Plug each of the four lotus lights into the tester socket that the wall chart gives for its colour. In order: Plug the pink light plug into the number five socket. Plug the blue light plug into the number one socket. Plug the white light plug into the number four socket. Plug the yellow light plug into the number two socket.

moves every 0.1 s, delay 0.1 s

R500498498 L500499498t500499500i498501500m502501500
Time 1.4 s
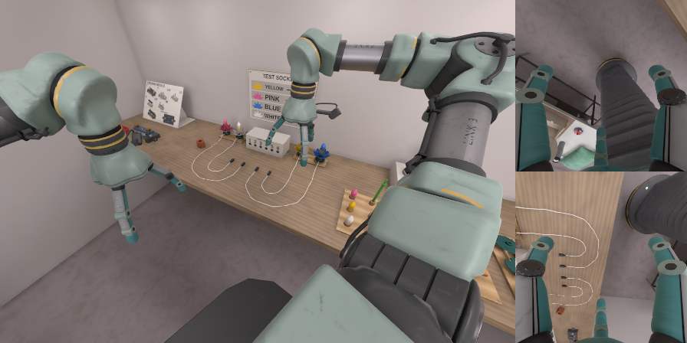C540 R528569369500600500423500436142t500418647i571541647m429541647e589512333 L437574316500600500577500564142t500582647i571459647m429459647e395526261 E460540

Lt500497500i494503501m506503501
Lt500479506i479512506m521512506
Lt500469507i479512505m521512505
Lt500469506i479512504m521512504
Lt500465500i479512501m521512501
Lt500462493i479512499m521512499
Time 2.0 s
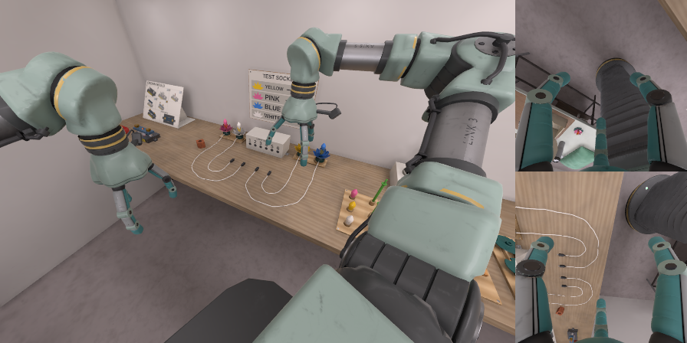C540 R528569369500600500423500436142t500418647i571541647m429541647e589512333 L437574316500600500577500564088t500549654i547473652m453473652e395526261 E460540

Lt500462488i483510498m517510498
Lt500465483i488507497m512507497
Lt500469477i492505496m508505496
Lt500473474i493504496m507504496
Lt500479476
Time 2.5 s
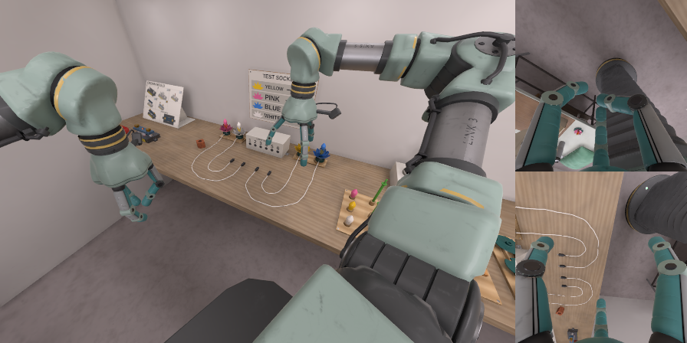C540 R528569369500600500423500436142t500418647i571541647m429541647e589512333 L437574316500600500577500564027t500491631i524486648m476486648e395526261 E460540

Lt500484481i498501499m502501499
Lt500492484
Lt500497490
hold
Lt500501496
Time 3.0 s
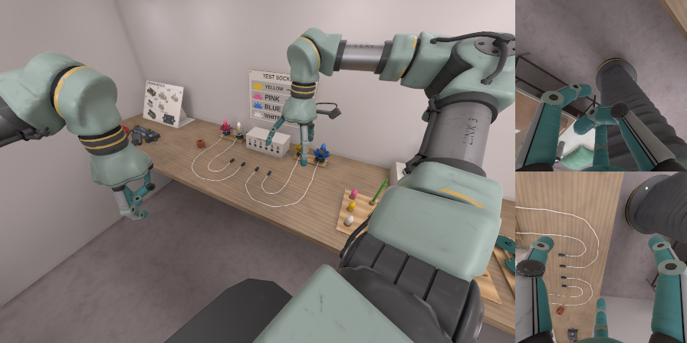C540 R528569369500600500423500436142t500418647i571541647m429541647e589512333 L437574316500600500577500564036t500472603i521488647m479488647e395526261 E460540

L500498497t500501496
L500497496
hold
hold
Lt500500501
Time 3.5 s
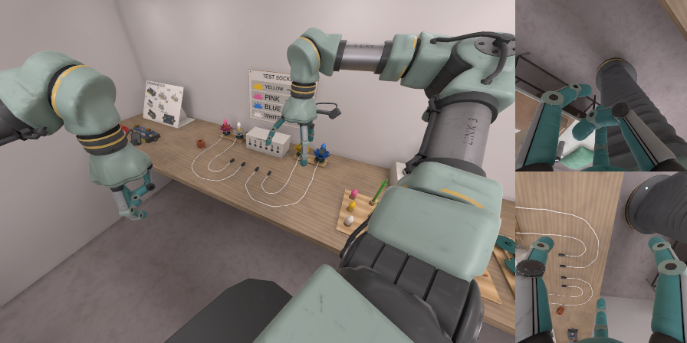C540 R528569369500600500423500436142t500418647i571541647m429541647e589512333 L437574316500600500577500564035t500473600i521488647m479488647e394526261 E460540

hold
Lt500499501
Lt500499501 B503502496
Lt500499502 B507504489
B513508480
Lt500500502 B519511472
Lt500500501 B525514463
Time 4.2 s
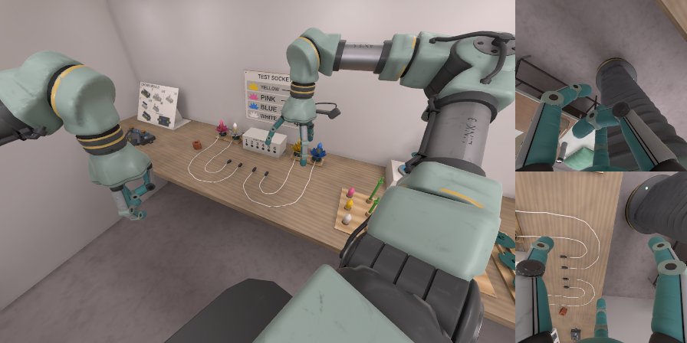C540 R527569369500600500423500436142t500418647i571541647m429541647e587512334 L436573316500600500577500564036t500472602i521488647m479488647e394526259 E460540

B530516455
B535519448
L501499499 B540522441
B545523434
B549525428
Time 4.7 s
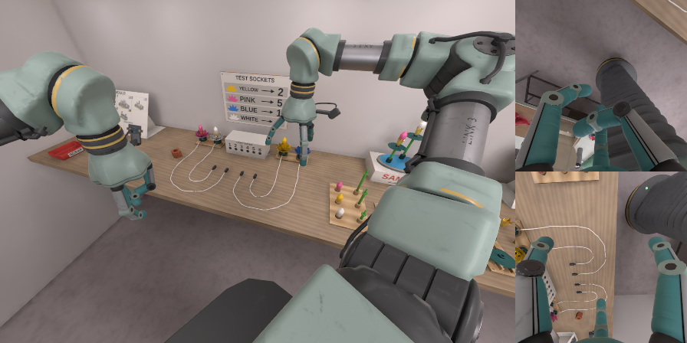C540 R528569369500600500423500436142t500418647i571541647m429541647e588512335 L437574316500600500577500564036t500472603i521488647m479488647e396526258 E460540

B552527423
B555528419
B558529415
B560530412
B561531410
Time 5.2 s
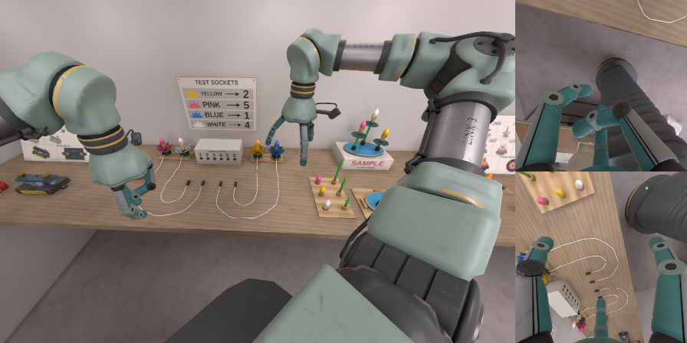C540 R528569369500600500423500436142t500418647i571541647m429541647e589512334 L437574316500600500577500564036t500471602i521488647m479488647e395526262 E460540

B562531409
B562531409
B562530409
B561530411
B559530413
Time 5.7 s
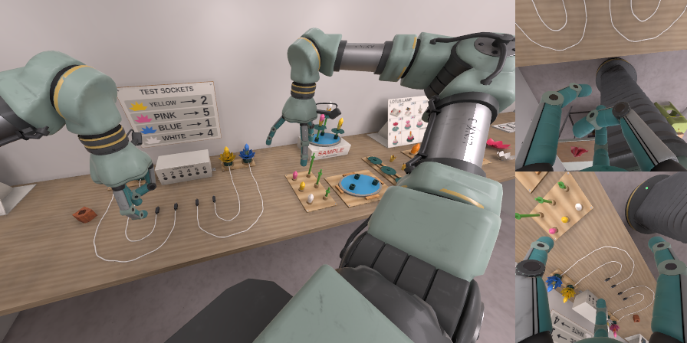C540 R528569369500600500423500436142t500418647i571541647m429541647e590512334 L437574316500600500577500564036t500472602i521488647m479488647e395526262 E460540

B557529416
B555528420
B552526425
B547525430
B543522436
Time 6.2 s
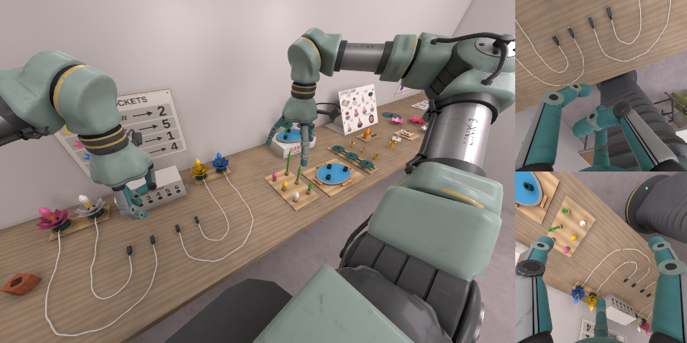C540 R528569369500600500423500436142t500418647i571541647m429541647e590512333 L438574316500600500577500564036t500472603i521488647m479488647e396526261 E460540

B538521442
B534518450
B529516457
B523513465
B517510473
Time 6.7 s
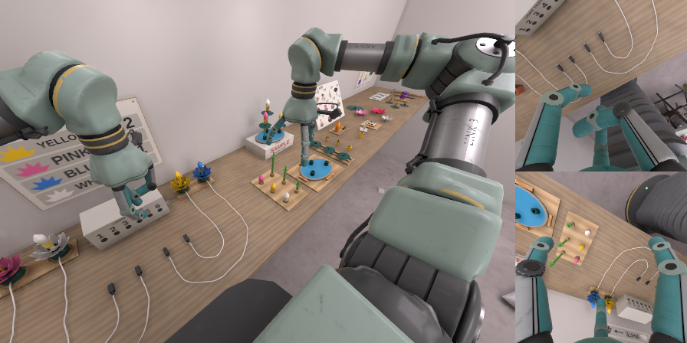C540 R529569369500600500423500436142t500418647i571541647m429541647e590512333 L438574316500600500577500564036t500471602i521488647m479488647e396526259 E460540

B512507483
B506503491
hold
hold
hold
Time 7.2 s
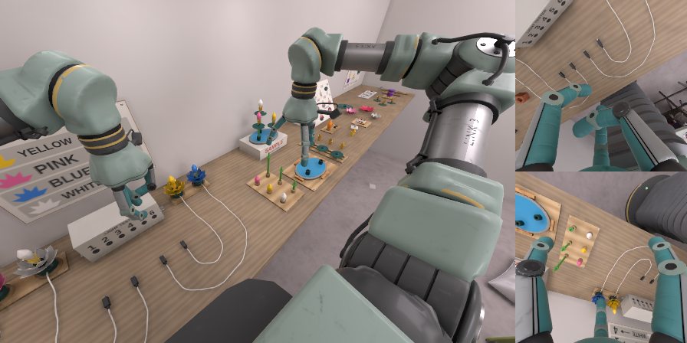C540 R528569369500600500423500436142t500418647i571541647m429541647e590512333 L438574316500600500577500564036t500471602i521488647m479488647e395526261 E460540

hold
hold
hold
hold
R501499498
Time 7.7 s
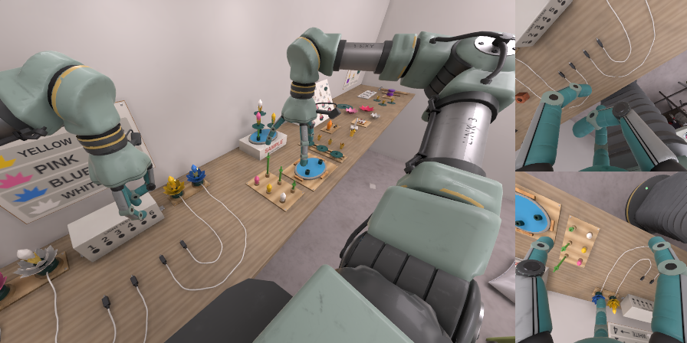C540 R528569369500600500423500436142t500418647i571541647m429541647e589512333 L437574316500600500577500564036t500472603i521488647m479488647e395526261 E460540

hold
hold
hold
hold
R500500498 L499500498
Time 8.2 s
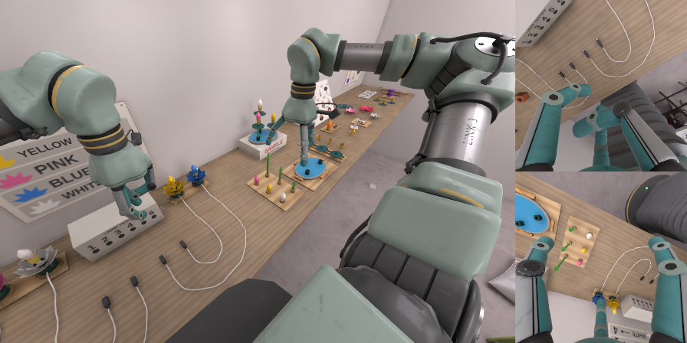C540 R528569369500600500423500436142t500418647i571541647m429541647e589512333 L437574316500600500577500564036t500472603i521488647m479488647e394526261 E460540

R500505498e498507502 L500506498e501508502
R500514498e498515502 L500514498e501516502
R500522498e497523502 L501523498e501524502
R500525498e497525501 L500525498e502527501
R500520498e497522500 L500521498e502523501
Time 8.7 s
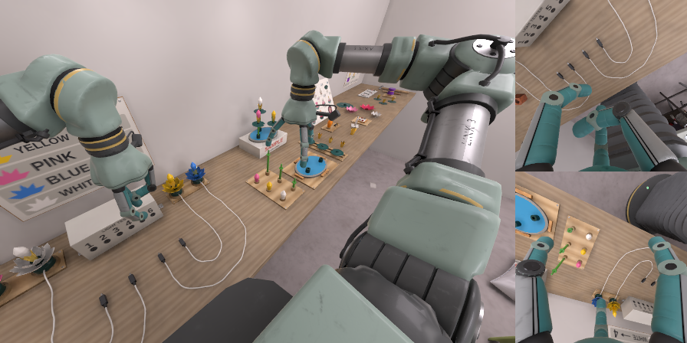C540 R528570369500600500423500436142t500418647i571541647m429541647e589511333 L437575316500600500577500564036t500471602i521488647m479488647e394525261 E460540

R500510498
R500502498
L500498498
hold
hold
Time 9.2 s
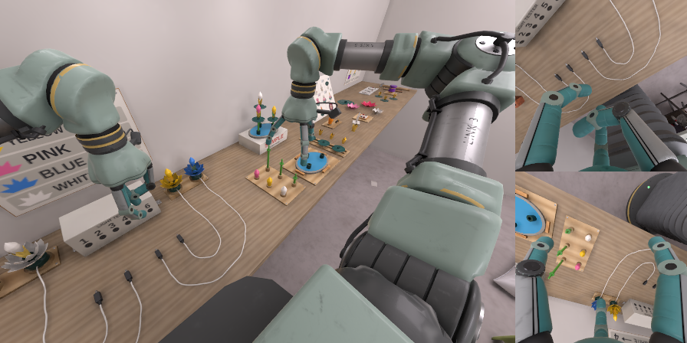C540 R528569369500600500423500436142t500418647i571541647m429541647e589512333 L437574316500600500577500564036t500471602i521488647m479488647e394526261 E460540

hold
E502500
E518501
E547503
E583504
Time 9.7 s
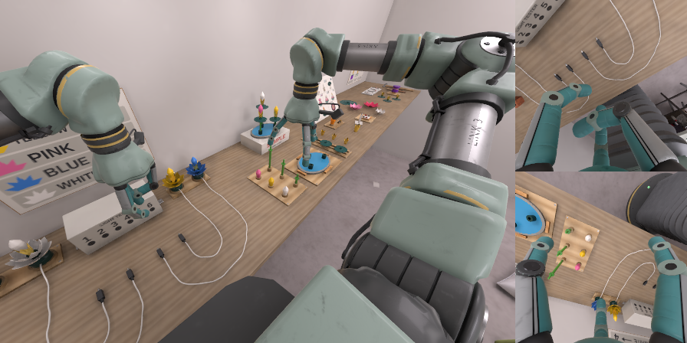C540 R535569367500600500420500440142t500418647i571541647m429541647e594512328 L442574319500600500580500560036t500472603i521488647m479488647e396526267 E463540

E613506
E629507
E627507
E607506
E572504
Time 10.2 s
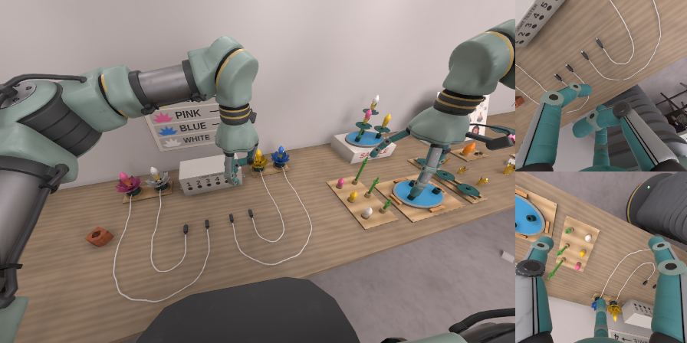C542 R610568320500600500400500499142t500418647i571541647m429541647e634511254 L506573337500600500600500501036t500471602i521488647m479488647e438525322 E500542

hold
hold
hold
hold
hold
hold
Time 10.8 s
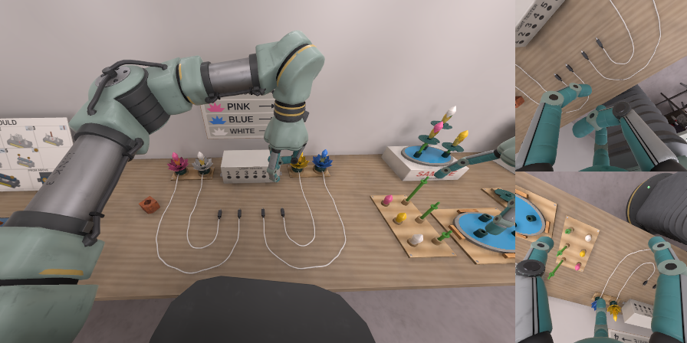C542 R617568310500600500400500508142t500418647i571541647m429541647e636511242 L515573336500600500600500492036t500471602i521488647m479488647e446525327 E505542

hold
hold
R499500499501499501500
R500502500502498501500
R500505500503496502500e502505499
R500507501503495503500e503506498
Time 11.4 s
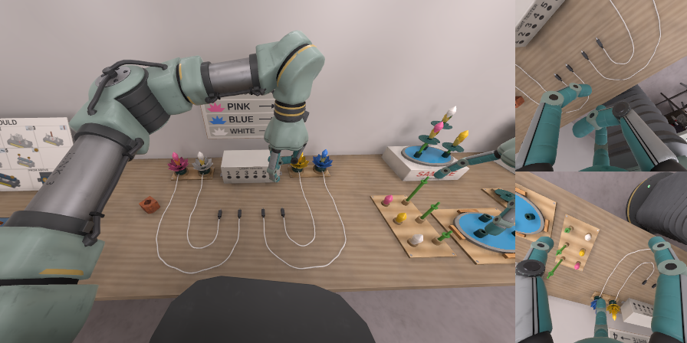C542 R618570311498600502400498505142t500418647i571541647m429541647e636512241 L515573336500600500600500492036t500471602i521488647m479488647e446525327 E505542

R499509501504494505500e504507496
R499511503506492506500e505510495
R499514504508491507500e506512493
R498516505509489508500e507515492
R496517507511489509500e508518491
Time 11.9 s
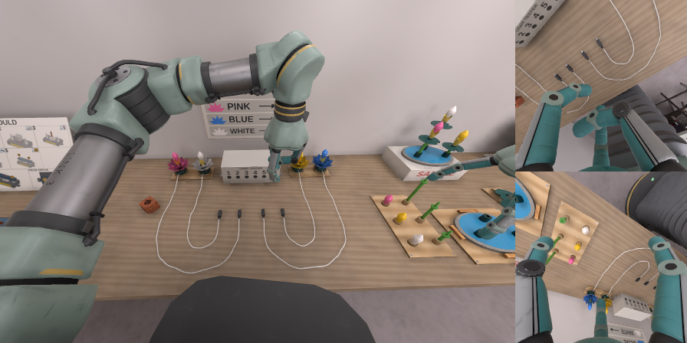C542 R617575313489599509401490494142t500418647i571541647m429541647e639517238 L515573336500600500600500492036t500472603i521488647m479488647e446525327 E505542

R494519508513488509500e508520491
R492520510515487510500e508522490
R490521511516486510500e508525492
R488521514518486511500e508527492
R485521516520487511500e508531493
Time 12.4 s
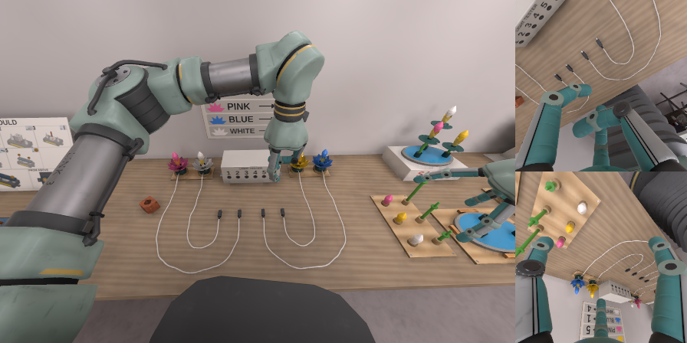C542 R613585319469591528407478469142t500418647i571541647m429541647e642526233 L515573336500600500600500492036t500472603i521488647m479488647e446525327 E505542

R483520518523488512500e508535492
R480519520525489512500e507536493
R478517521526490511500e506538495
R476515523527492511500e505542496
R474513525529494510500e504545498
